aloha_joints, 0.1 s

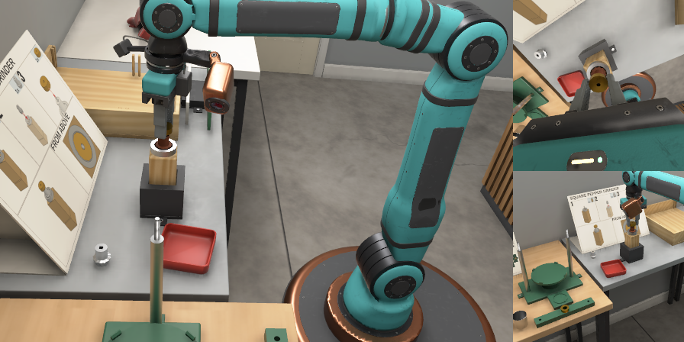R joints -2 -3 94 0 89 -161, 626 15 192, 0 0 -100, -30 -95 0, 31. Camera 643 882 724, -19 -79 -58, -98 15 12
[-0.028, -0.054, 1.649, -0.004, 1.545, -2.806, 0.29]

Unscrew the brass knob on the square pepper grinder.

[-0.025, -0.057, 1.649, 0.002, 1.542, -2.809, 0.39]
